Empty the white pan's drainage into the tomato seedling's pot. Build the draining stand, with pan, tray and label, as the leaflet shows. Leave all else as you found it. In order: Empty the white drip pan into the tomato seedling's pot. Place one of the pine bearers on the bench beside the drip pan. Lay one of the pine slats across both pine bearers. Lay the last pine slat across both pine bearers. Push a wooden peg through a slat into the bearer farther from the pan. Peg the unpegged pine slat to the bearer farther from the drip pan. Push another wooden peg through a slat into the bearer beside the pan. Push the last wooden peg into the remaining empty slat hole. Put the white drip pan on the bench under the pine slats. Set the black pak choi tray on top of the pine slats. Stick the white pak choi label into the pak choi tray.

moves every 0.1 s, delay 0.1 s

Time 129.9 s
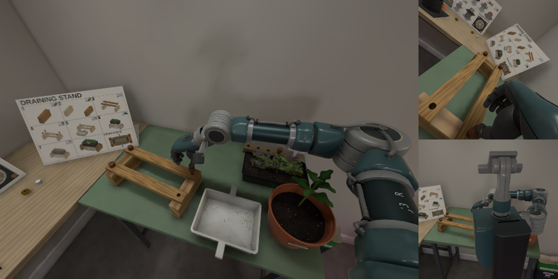C543 R476615342493600504406492533030t515524624i521569626m504569626r487570622l473572609e580563308 E497543

Rt501500500
R500503499
R500506499
R500508499
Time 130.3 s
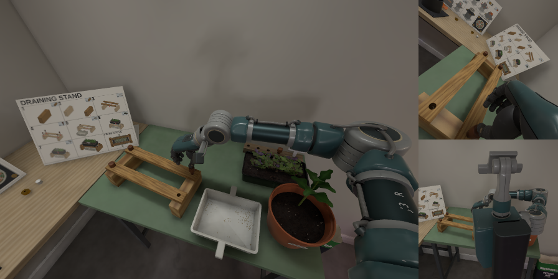C543 R476615342493600504406492533030t516525625i521569626m504569626r487570622l473572609e579563308 E497543

R499509499t499499500
R499508499
R499508499
R499508499t499498500
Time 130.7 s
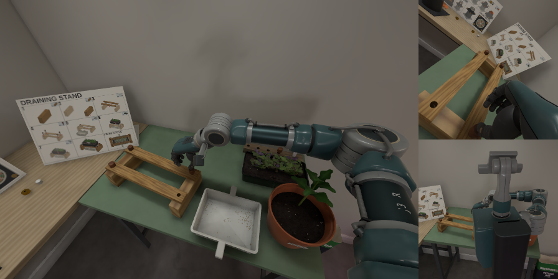C543 R476618342493600503406492533029t516525624i521569626m504569626r487570622l473572609e579564308 E497543

R499509499
R500509499
R500509499t499498500
R500509499
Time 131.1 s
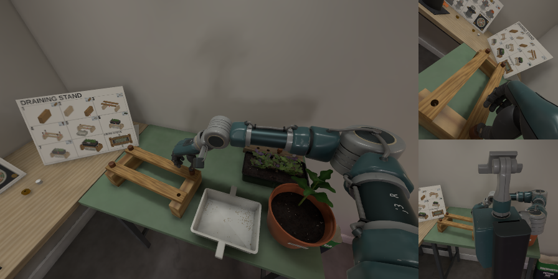C543 R476620342493600503406492533030t515525624i521569626m504569626r487570622l473572609e579566308 E497543

R499510499
R499513499t499498501
R499515499e500503500
R500517498e501506499
